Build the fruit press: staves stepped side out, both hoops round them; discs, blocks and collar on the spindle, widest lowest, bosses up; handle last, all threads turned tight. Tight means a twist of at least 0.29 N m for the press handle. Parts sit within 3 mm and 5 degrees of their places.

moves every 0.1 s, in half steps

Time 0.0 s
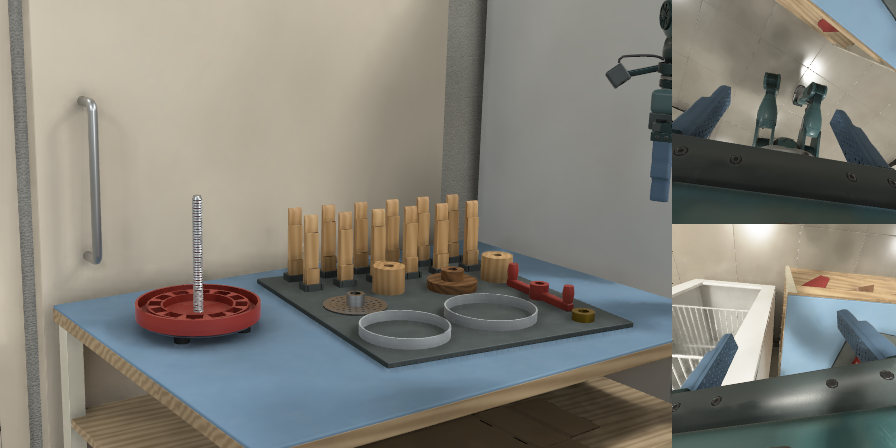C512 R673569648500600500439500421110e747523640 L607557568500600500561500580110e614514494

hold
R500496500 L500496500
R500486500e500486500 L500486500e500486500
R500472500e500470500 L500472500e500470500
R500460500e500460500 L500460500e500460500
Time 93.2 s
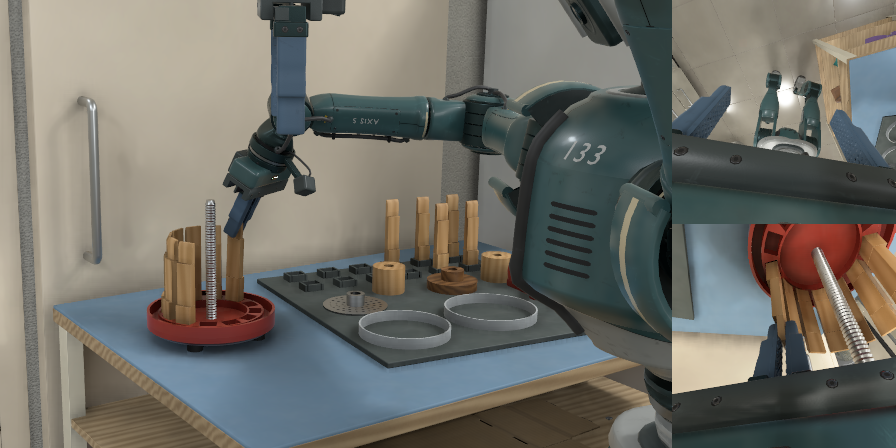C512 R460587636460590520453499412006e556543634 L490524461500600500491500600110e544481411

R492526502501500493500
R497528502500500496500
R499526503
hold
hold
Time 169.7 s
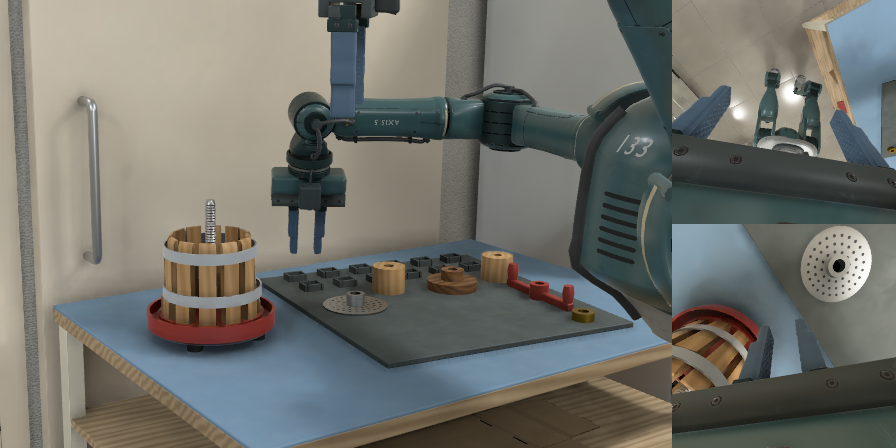C512 R491596640496598521600502509031e567543641 L502524489500600500509500600110e547482429

R578560569523494501500
R572554563521494500500
R553548546516494500500
R527542524
R508530507
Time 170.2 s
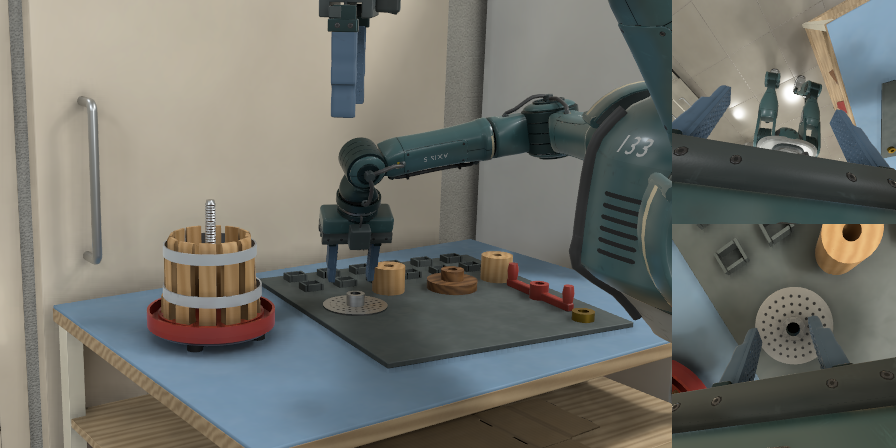C512 R507610654494593536599501514053e583546645 L502523489500600500509500600110e547482429

R501514502
hold
hold
R500500500502500499500
hold
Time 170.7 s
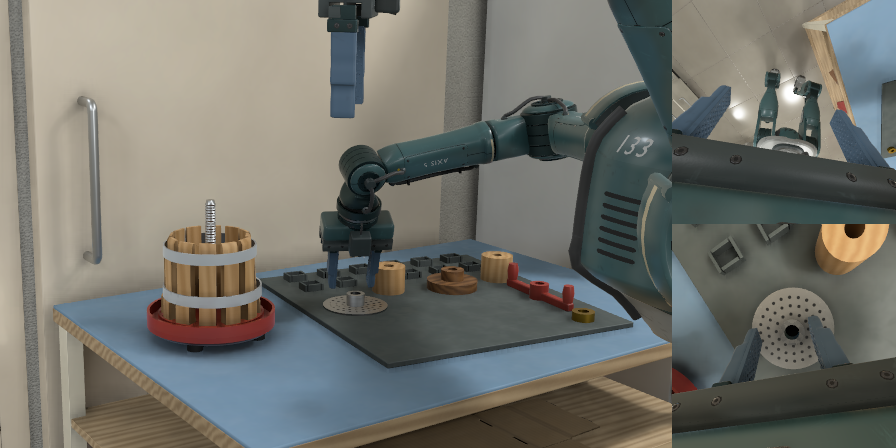C512 R507612655494593537599500514053e583546645 L502524489500600500509500600110e547482429

R504508495
R511520491
R513530490502502499500
R506530494
R501522497500500500460
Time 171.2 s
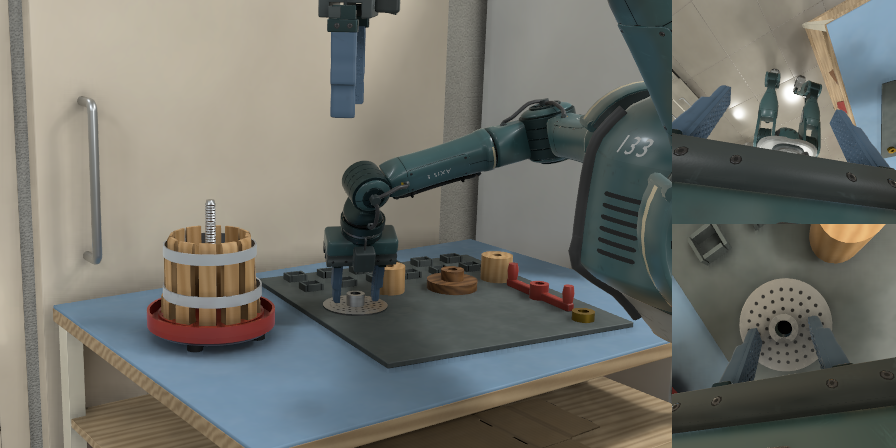C512 R509618653495592538599500513052e583547645 L502524489500600500509500600110e547482429

R500510500500500500460
R500502500500500500460
R500500500500500500462
hold
hold
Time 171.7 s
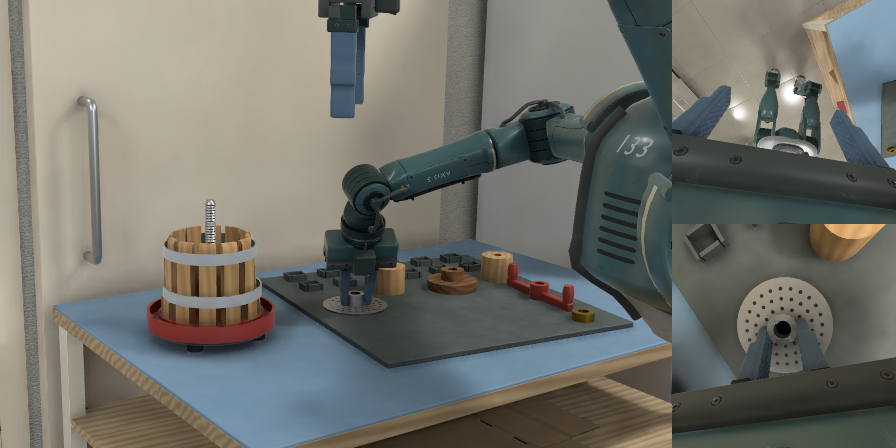C512 R509618653495592538599500514028e583547645 L502524489500600500509500600110e547482429

R497488499
R495464498
R480436488500496500500
R458418473500490500500
R440408463500486500500e454480491
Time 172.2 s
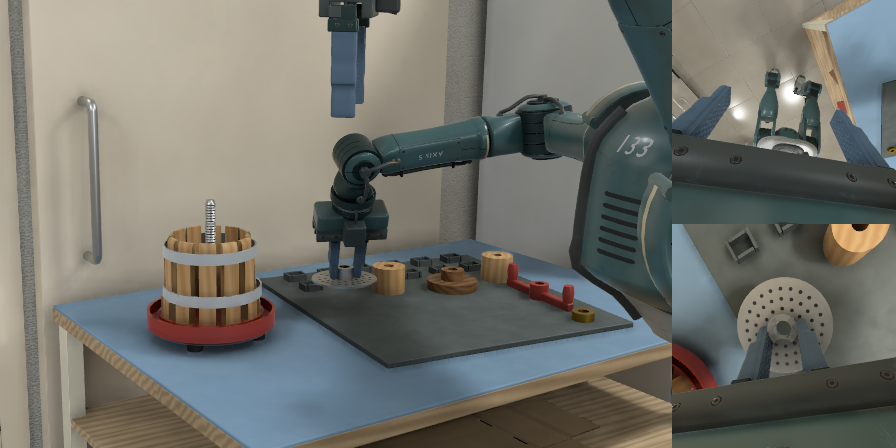C512 R503604649493593537598500519028e580546645 L502523489500600499509500600110e547482429

R434406459500484500500e445476487
R434406459500486500500e442478482
R433404458500486500500e436472476
R433404458500484500500
R433402458503484501500
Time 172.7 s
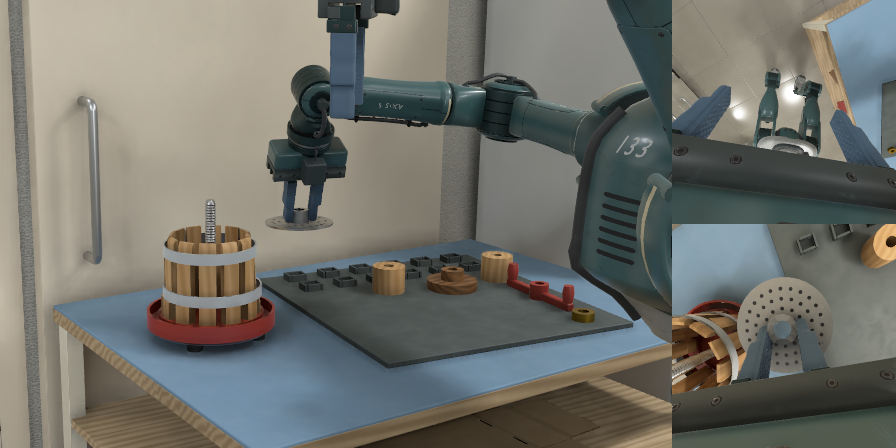C512 R485578638488593535594500533028e564538639 L502524489500600499509501600110e547482429

R436414460501486502500
R445434467501490502500
R453460474500494500500
R460484479
R472496486
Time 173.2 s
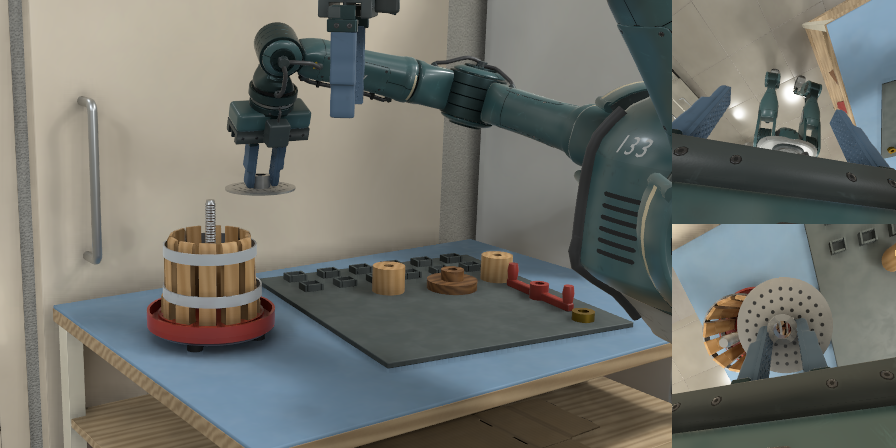C512 R471566630486593534592499539028e550532630 L502524489500600499509500600110e547482429

R487500493501500502500
hold
hold
hold
R478498489
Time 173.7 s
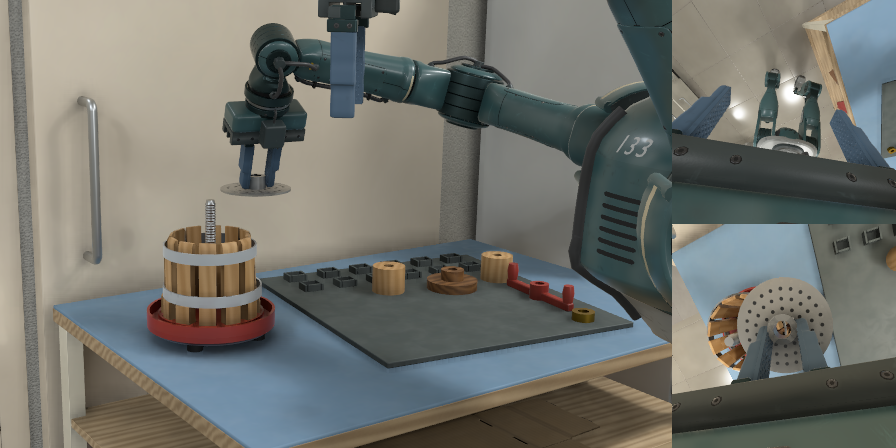C512 R470566629486593535592500539028e549532629 L502524489500600500509500600110e547482429

R456498479
R439498470503500501500
R436500467
R448504472
R467508482
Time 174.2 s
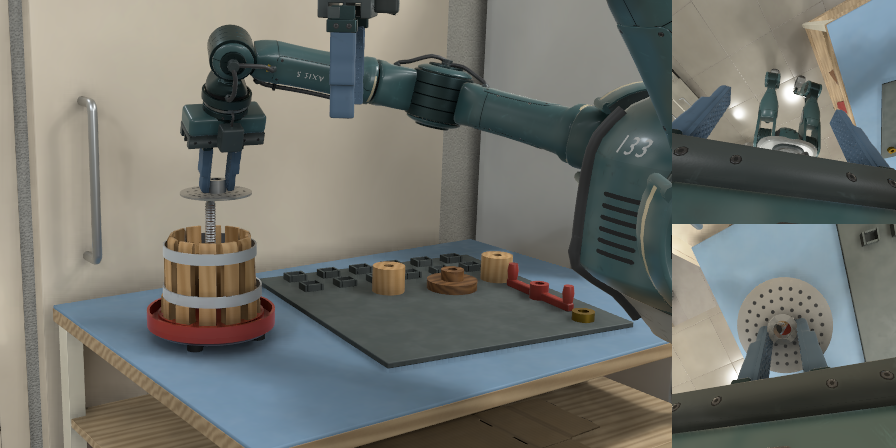C512 R456567622486592535592499539028e536531616 L502524489500600500509500600110e547482429

R484514493
R495522498
R500530500
R500540500
R500552500
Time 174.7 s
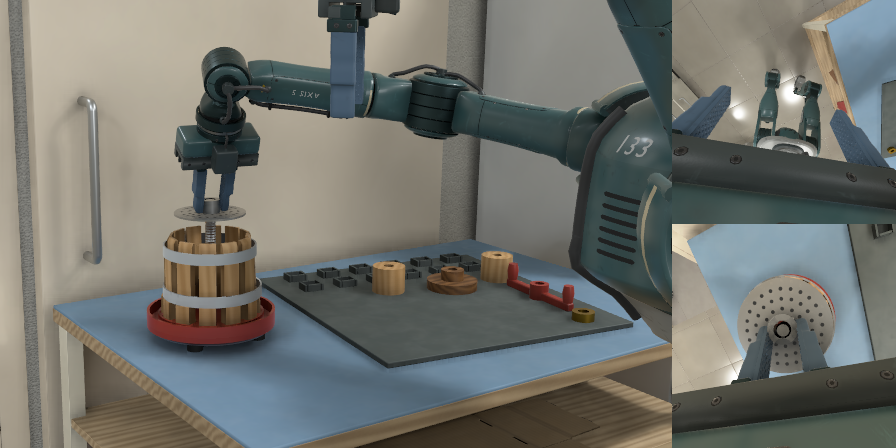C512 R454576621485592536592500539028e535534615 L502524489500600500509500600110e547482429

R500560500
R500564500
R500566500
R500576500
R498602501
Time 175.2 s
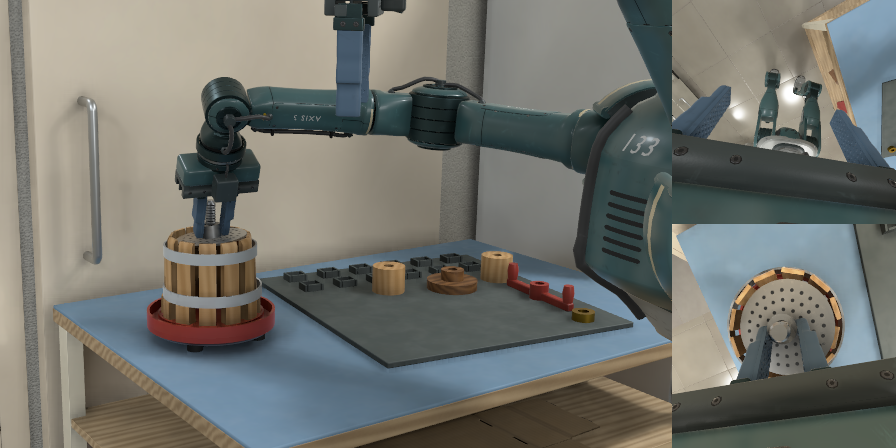C512 R454583621485591540592498539029e535539616 L504523488500600500509500600110e547481429

R501618502491500500500
R491510508499500498500
hold
hold
R491510505
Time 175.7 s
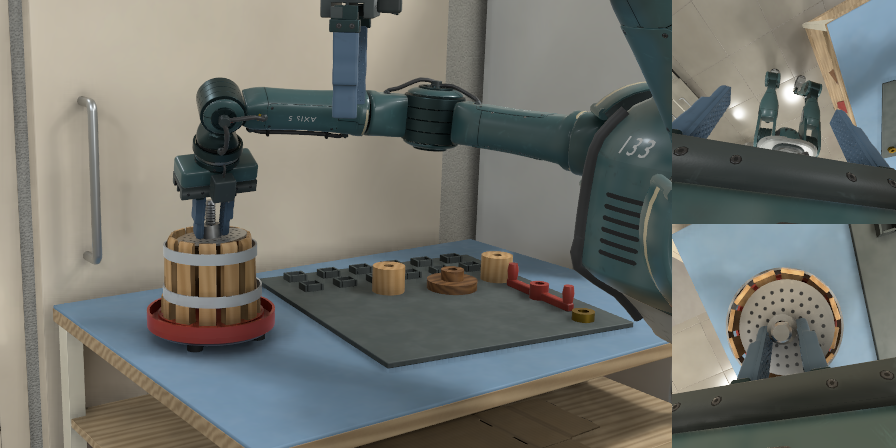C512 R454583621488591540592495539028e534539614 L503523488500600500509500600110e547482429

R491510505
R493510504
R495508503
R495506503
R497504502
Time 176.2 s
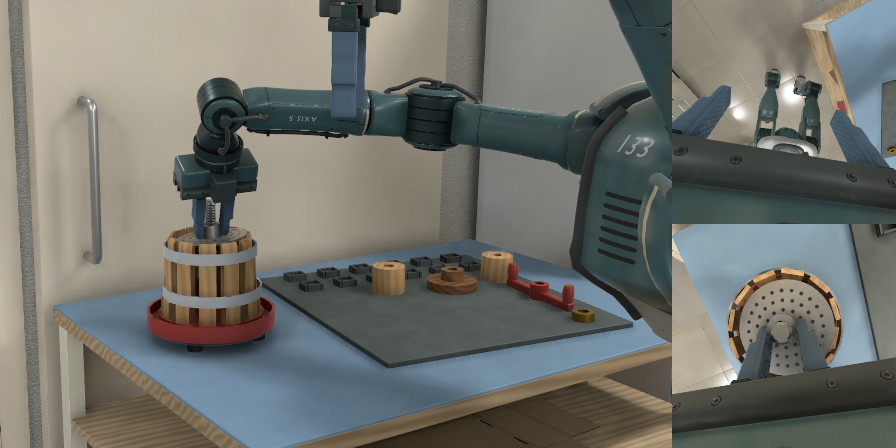C512 R454583621488591540592495539028e534539615 L503523489500600500509500600110e547482429

hold
R497502502498500508500
R497494502498500513500
R497486502500500516500
R498482501500500512500
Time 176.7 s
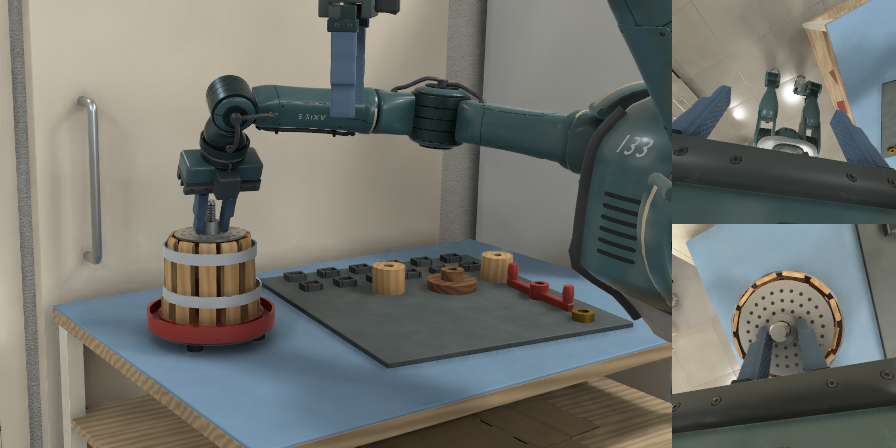C512 R454582621480590540592503539028e537539618 L502524489500600500509500600110e547482429

R498480501
R501484502
hold
hold
R498500501
R498504501503500498500
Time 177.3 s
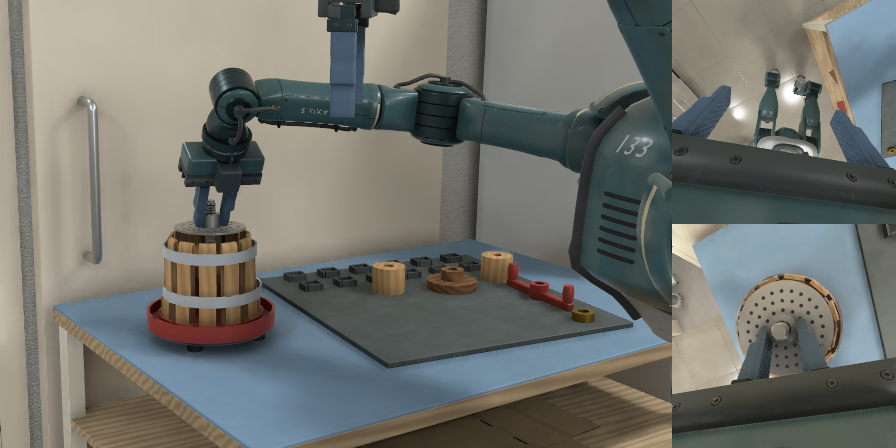C512 R454579621480590539592504539028e537538619 L502523489500600500509500600110e547482429

R497510499507500496500
R497516499
R497516499
R498514501
R498514501
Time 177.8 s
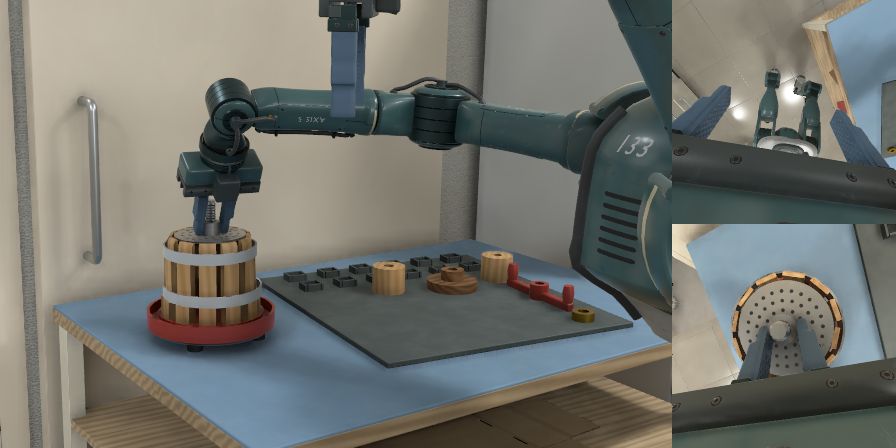C512 R454583622481589542592501539028e536539618 L502523489500600500509500600110e547482429

R497510499
hold
hold
R497520499500514500500
R497542499500528500500
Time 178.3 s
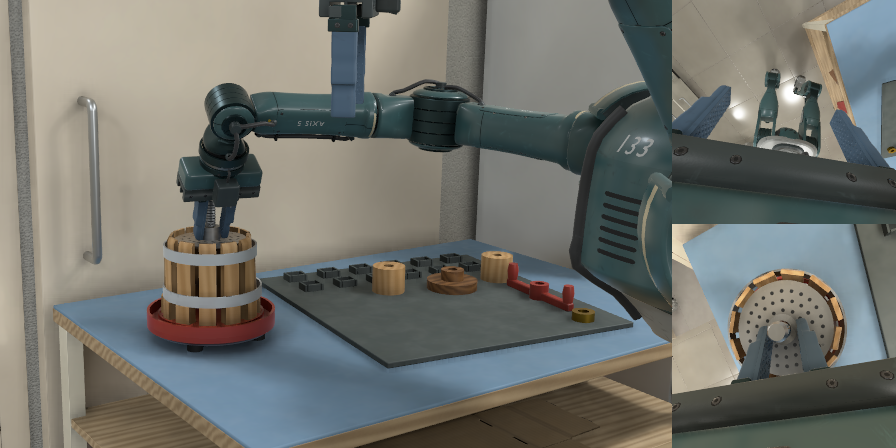C512 R454585622483589542594501535028e536540617 L503523489500600500509500600110e547482429

R498552501500534500500
R498550501501536502500
R498544501501532502500
R498536501501526502500
R498520501500514500500
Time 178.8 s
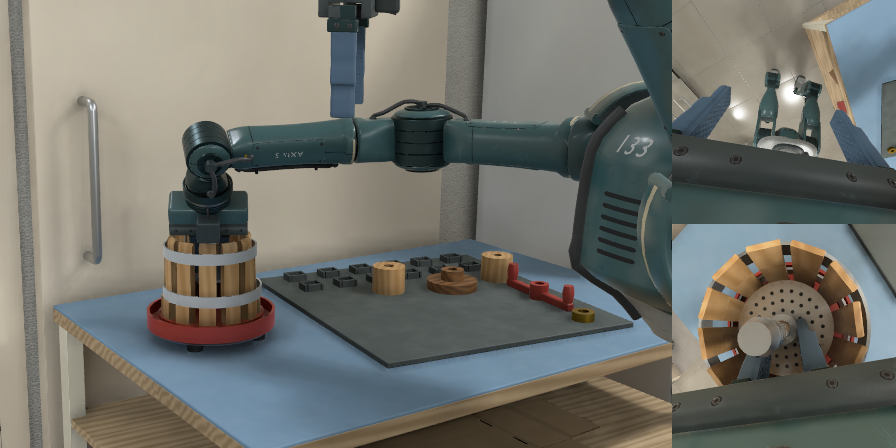C512 R454598621497589545600501505028e530546608 L502524489500600500509500600110e547482429

R498508501500504500500
R498500501
hold
R500500500500500500510
hold
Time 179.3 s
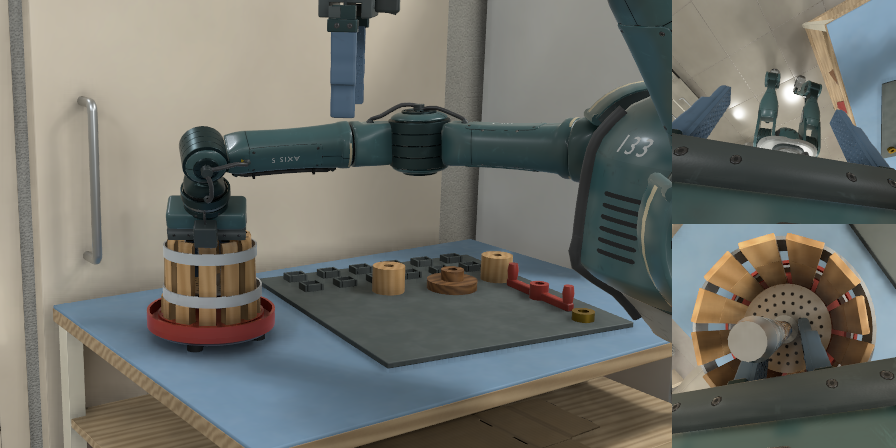C512 R454599622498589546600501503036e529546607 L502524489500600500509500600110e547482429

R500500500
hold
R500498500500500500539
R501486502
R501470502
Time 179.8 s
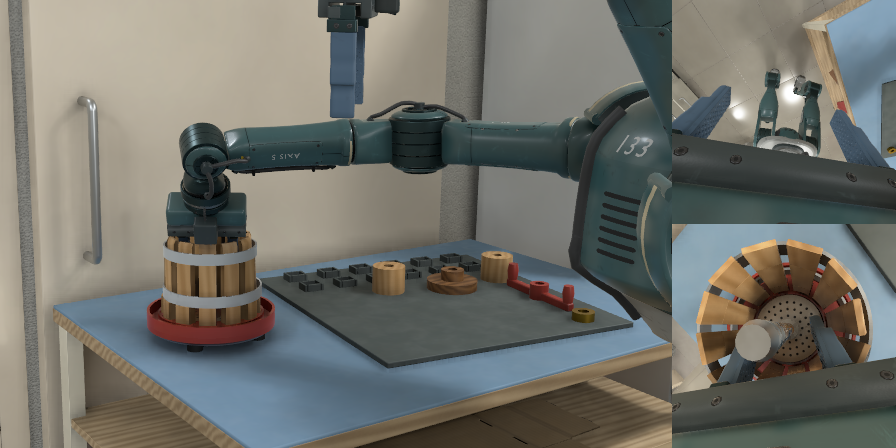C512 R454597622498589546600501503060e529546607 L502524489500600500509500600110e547482429

R499460503
R499460503
R501466502
R501478502500500500511
R501488502
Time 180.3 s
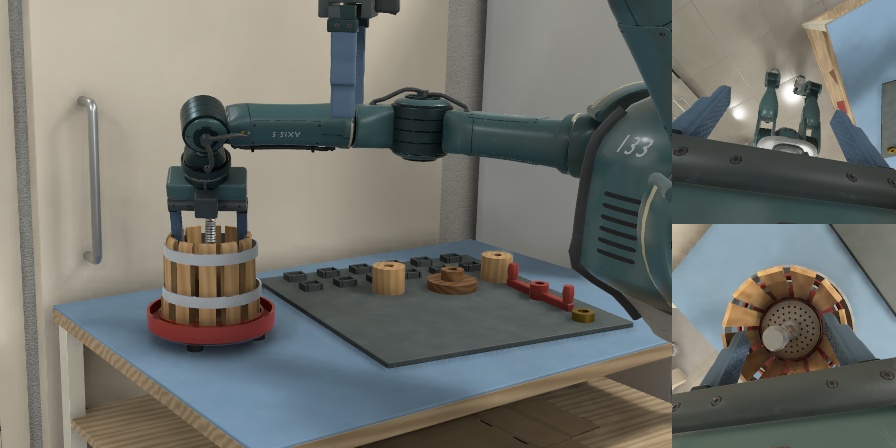C512 R454588622498589545600501503085e530541608 L502524489500600500509500600110e547482429

hold
hold
R500500500502500499507
hold
R500500500500500500500
hold
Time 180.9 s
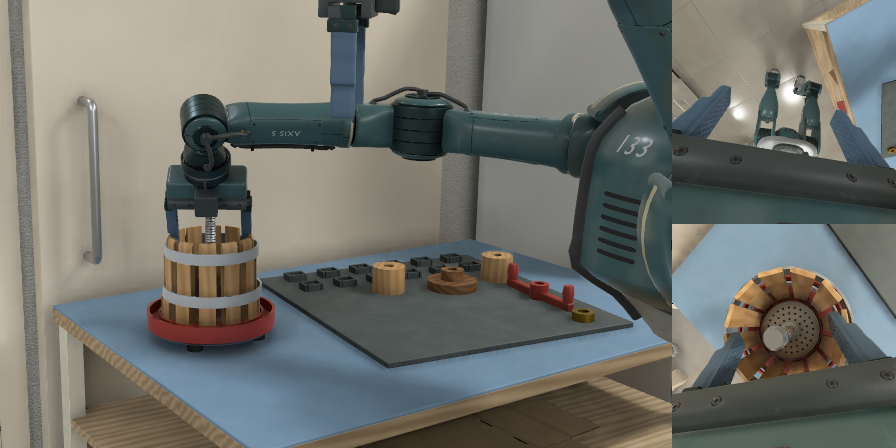C512 R454588622498589546600501503093e529541608 L502524489500600500509500600110e547482429

hold
hold
R500500500500500500492
hold
hold
hold
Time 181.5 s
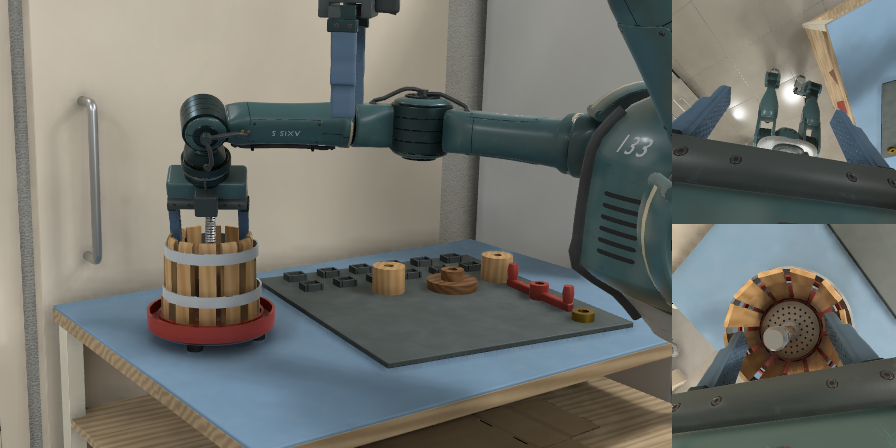C512 R454588623498589546600501503085e529541608 L502524489500600500509500600110e547482429

R500488500
R500464500
R504454519500500500477
R512464553497498499500
R519480588497496499500
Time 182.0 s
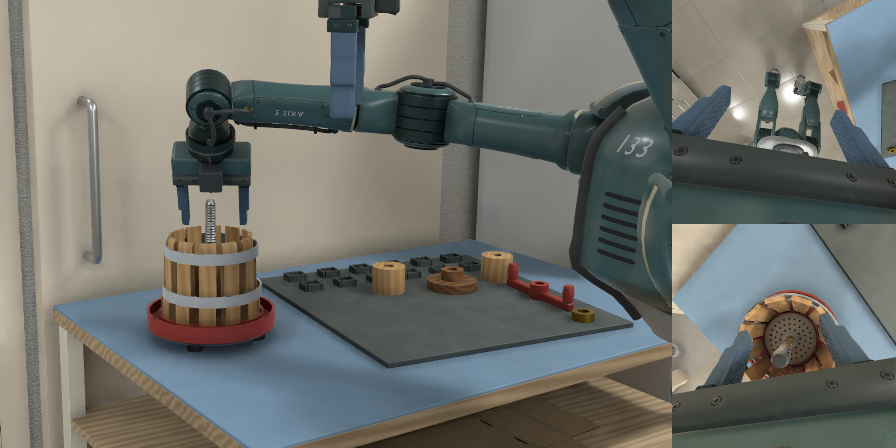C512 R456580630498589545600501504070e531538610 L502524489500600500509500600110e547482429

R524492608497496499500
R525498614497496499500
R528500615496496500500
R534504609496496500500
R547508604497496499500
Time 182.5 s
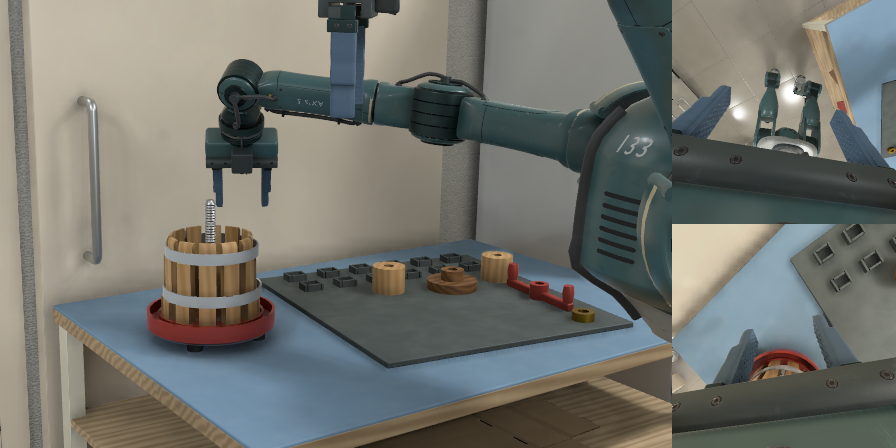C512 R464580660496591541600501508062e538537619 L502524489500600500509500600110e547482429

R564516586497496499500
R585522562497496499500
R600528540
R610532525
R610532516497498499500
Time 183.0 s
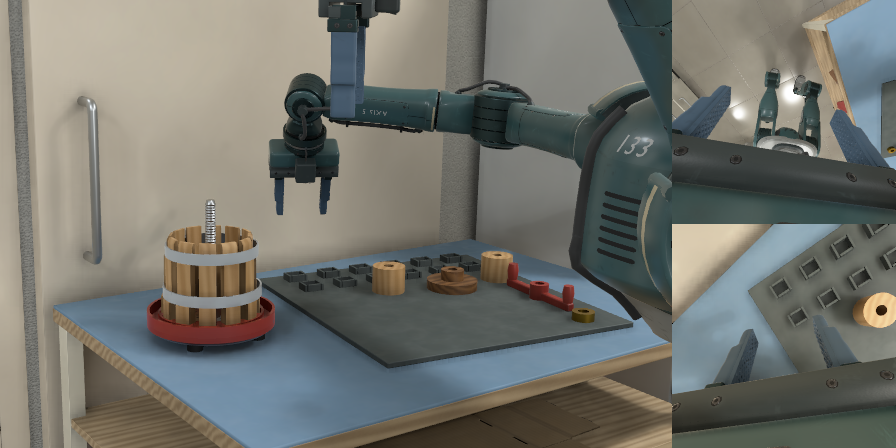C512 R489587674495591540599500511062e562541638 L502524489500600500509500600110e547482429

R614534514
R614534514
R612534515497500499500
R612534515496498497500
R614534514
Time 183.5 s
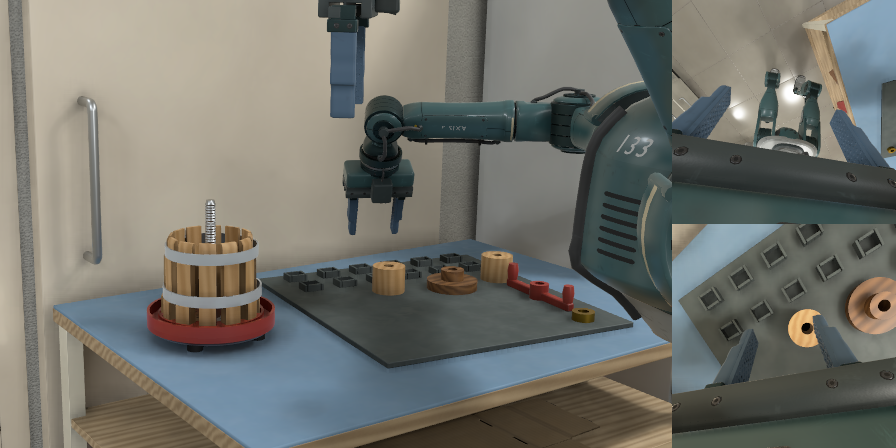C512 R520595678495592539599500513062e593543647 L502524489500600500509500600110e547482429

R615534513497498499500
R614532514
R607532515497500499500e595498481 Le500498500
R595530513497498499500
R572528510
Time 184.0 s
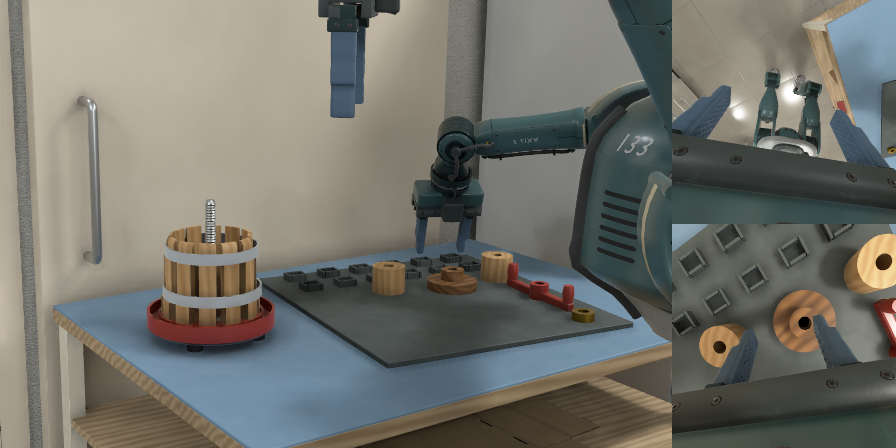C512 R548604682494593537599500514062e621542643 L502524489500600500509500600110e547481429

R540530505
R513526502
R501514502
R500504500
hold
hold
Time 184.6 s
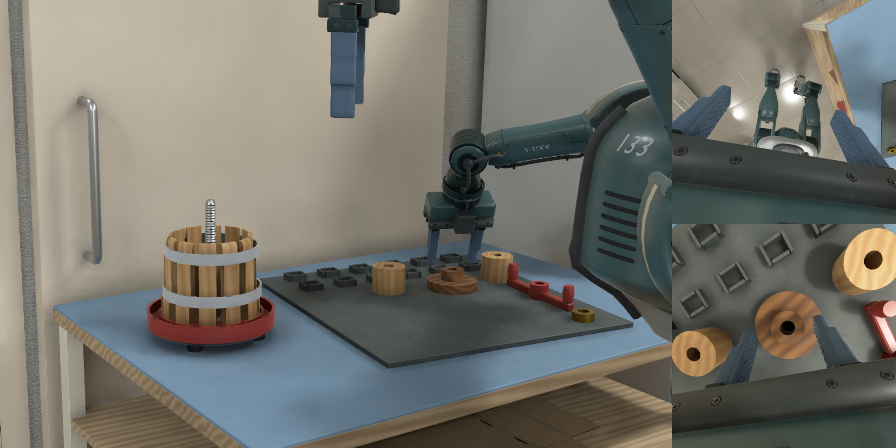C512 R551608683495593537599500514062e624542642 L502524489500600500509500600110e547481429

R502516499
R505532497
R503534498
R502526499498500501460
R500514500500500500460
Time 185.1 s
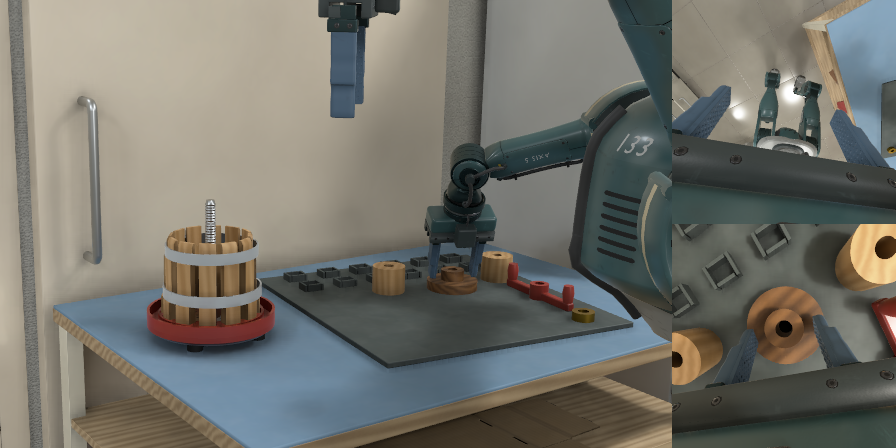C512 R552615682495593537599500514061e623541642 L502524489500600500509500600110e547481429

R500504500500500500460
R500500500500500500460
R502500499500500500460
R500500500500500500490
R500496500500500500490
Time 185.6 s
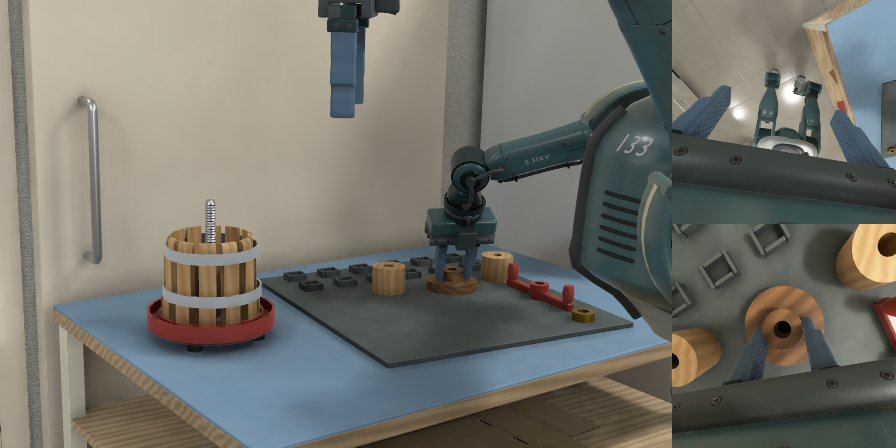C512 R552615682495593537599500514039e623541642 L502524489500600500509500600110e547481429

R497474499500500500490
R493450495e508506498
R468434479500498500500
R438432464500494500500
R417436450500492500500
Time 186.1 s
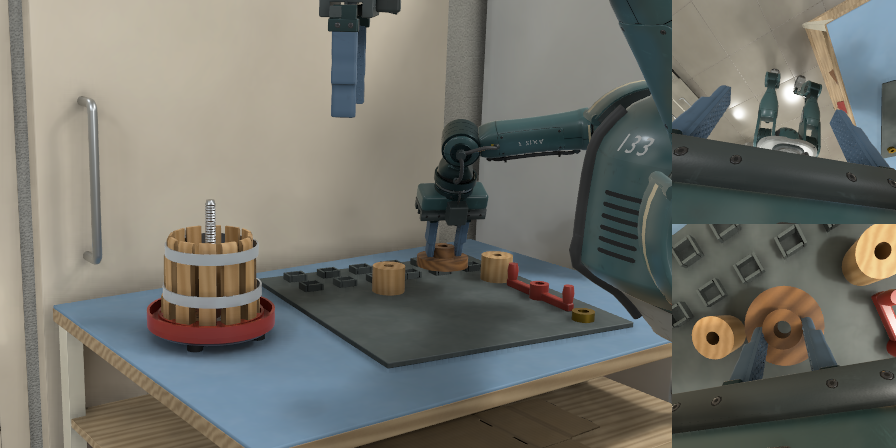C512 R545602678494593537599500516039e621542643 L502523489500600500509500600110e547481429

R409444444500490500500
R405446441500490500500
R402446440500490500500
R405448441500492500500
R405446441500492500500
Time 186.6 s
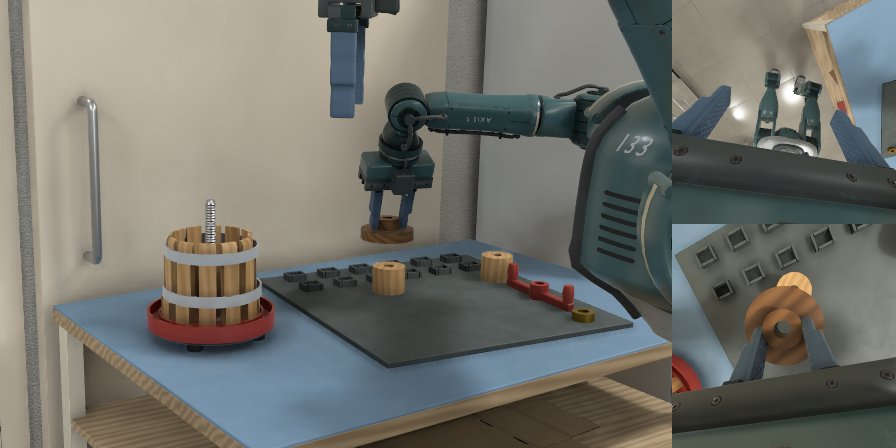C512 R520587662491593536597500525039e599543647 L502524489500600499509501600110e547481429

R402446440500490500500
R405448441501490502500e403486486
R405446441501490502500e404478480
R406444443501490502500
R408446442500490500500
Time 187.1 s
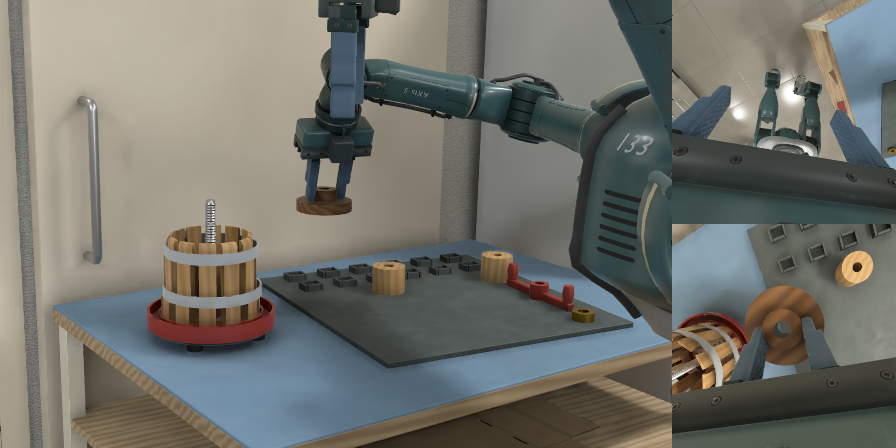C512 R494573646487593535594500534039e572539642 L502524489500600499509500600110e547481429

R408450442500492500500
R420462448501494502500
R433476458501494502500
R449488471
R463496479
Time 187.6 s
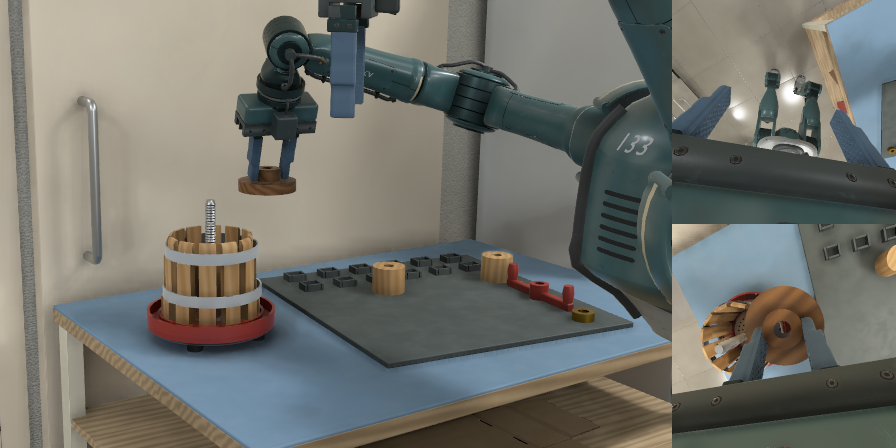C512 R474564633486593534592500539039e551534631 L502524489500600500509500600110e547481429

R481500490
hold
hold
hold
R478500485
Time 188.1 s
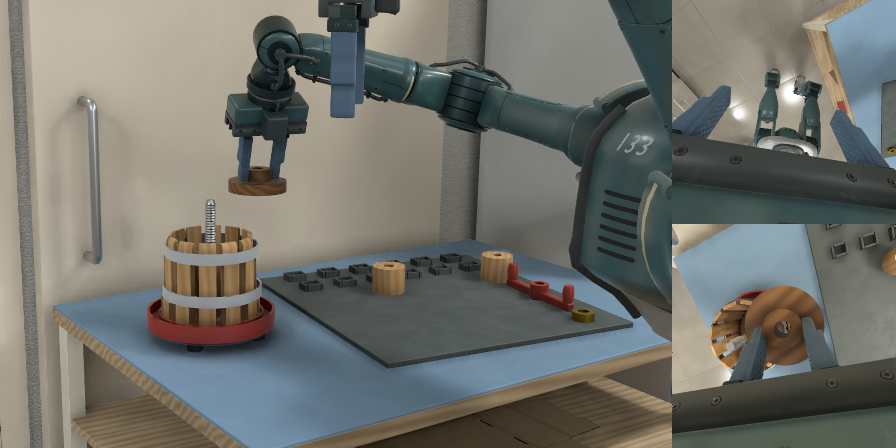C512 R471564632485593534592500539039e549534630 L502524489500600500509500600110e547481429

R454500471502500499500
R438500459
R433498458
R447502468
R465508478
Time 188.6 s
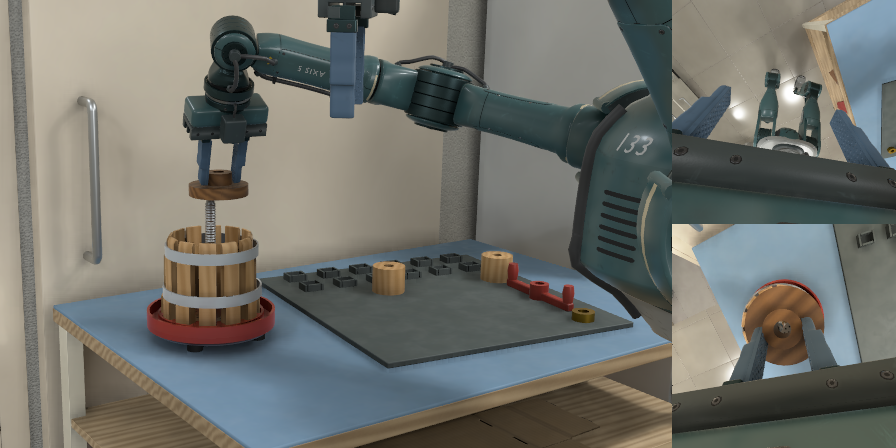C512 R456564622486593534592499539039e535532616 L502524489500600500509500600110e547481429

R481518490
R494524497
R500534500
R498548501500500500490
R498560501500500500490
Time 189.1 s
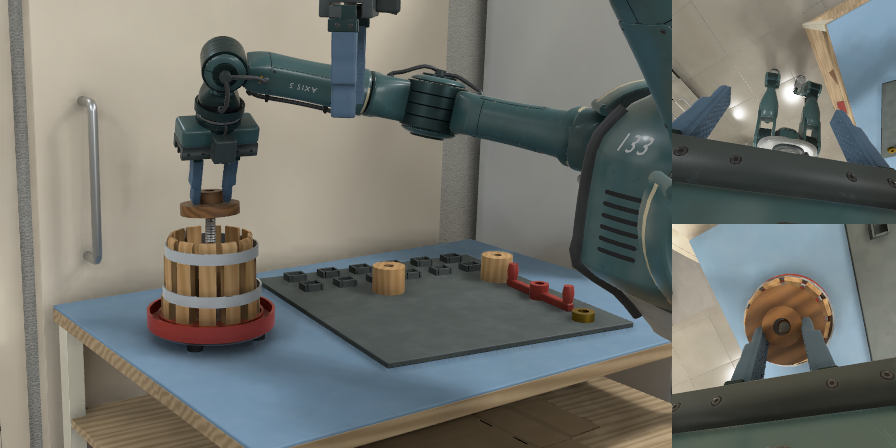C512 R454572621487593535592499539037e534535614 L502523489500600500509500600110e547481429

R497568502501500502490
R497576502
R497576502
R497574502
R497572502
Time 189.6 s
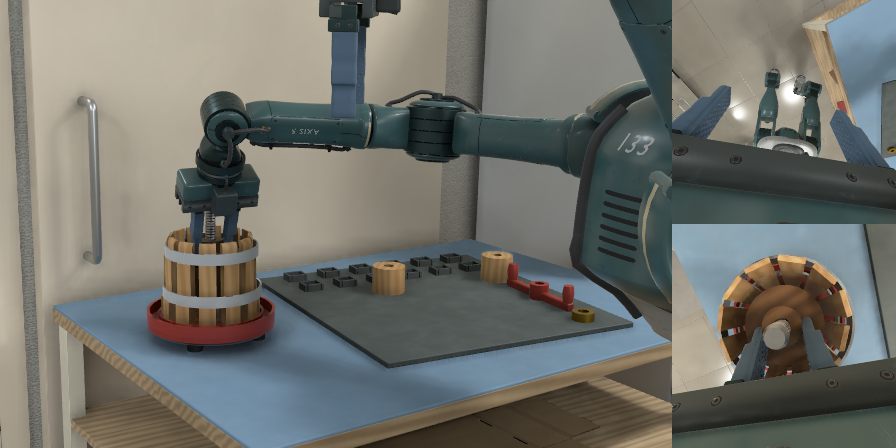C512 R455591621486593535592499538037e535544616 L503523489500600500509500600110e547481429

R497558502
R497544502
R497524502
hold
hold
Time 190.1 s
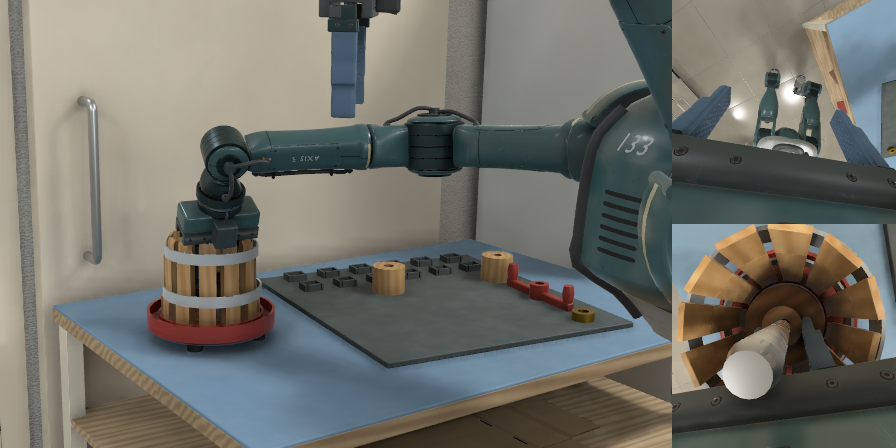C512 R454601621486593535592499538037e535549616 L502523489500600500509500600110e547481429

R497500502498498501510
R497500502498498501508
R498500501500500500500
hold
R500496500
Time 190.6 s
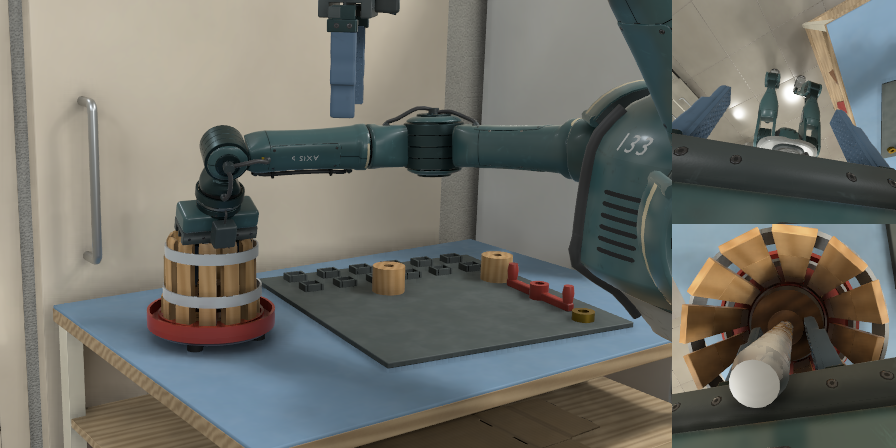C512 R454601621486593535592500539045e535549616 L502524489500600500509500600110e547481429

R500476500
R500450500
R500428500
R501416502
R505408504500502500500
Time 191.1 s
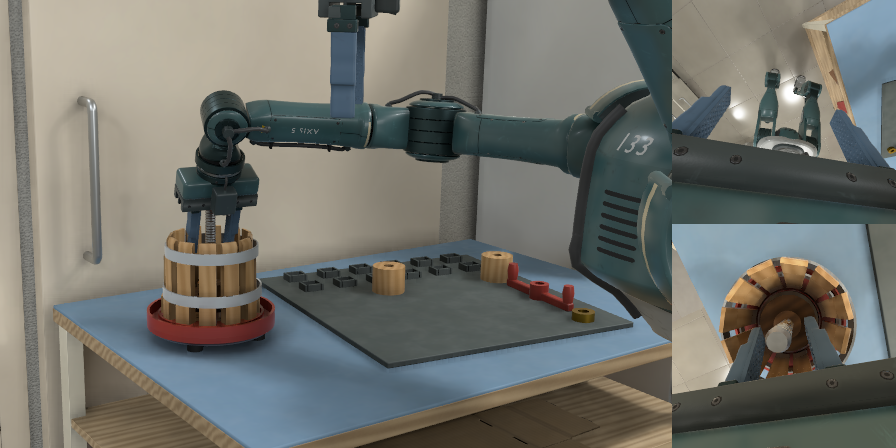C512 R454587621486593535592500539045e535542616 L502524489500600500509500600110e547481429

R513404507500504500534
R538414522500506500500
R564430540500510500500
R585462558500512500500e564484565
R599488566500514500500
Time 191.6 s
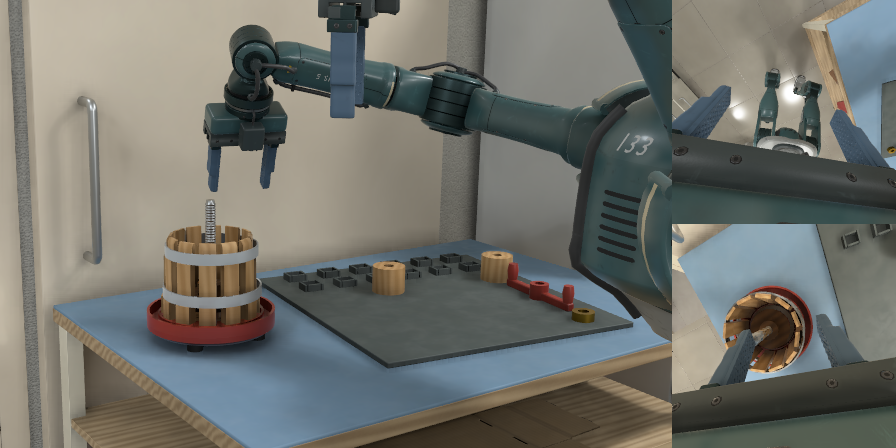C512 R467566629487593536594500533073e544534626 L502524489500600500509500600110e547481429

R603502566499514498500
R604502567499514498500
R604502567499512498500
R603502566499512498500
R605502569499514498500
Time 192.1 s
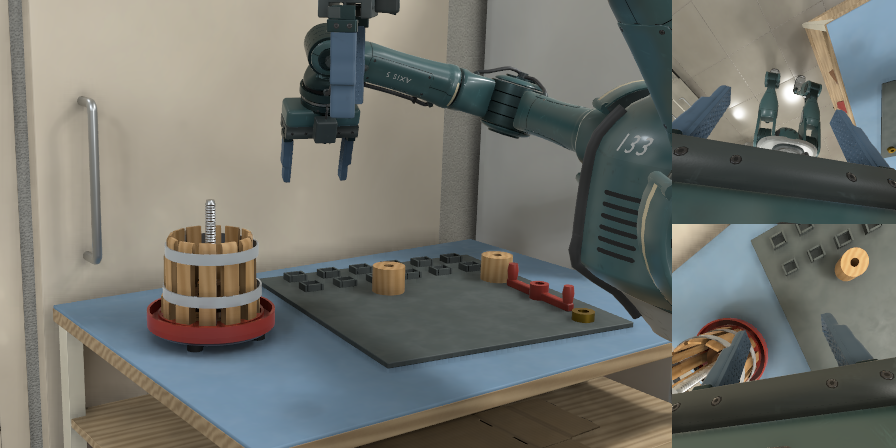C512 R495566647492593537598500521079e569537641 L502524489500600500509500600110e547481429

R604502567500514500500
R604502567500514500500
R603500566499514498500
R603498566499514498500
R603500566502512499500
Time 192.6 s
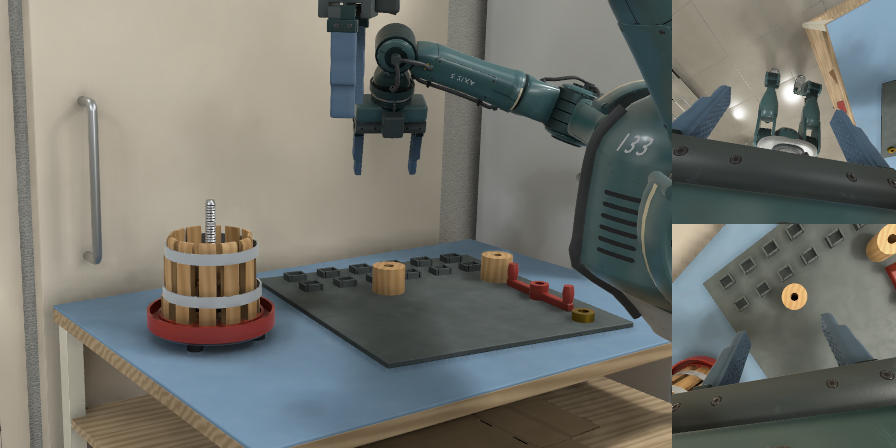C512 R523566666497593537600500508079e595541647 L502524489500600500509500600110e547481429

R603500566502512499500
R604500567500514500500
R602500567500514500500e571518488 Le500500500
R601500565499514498500
R601506565499514498500
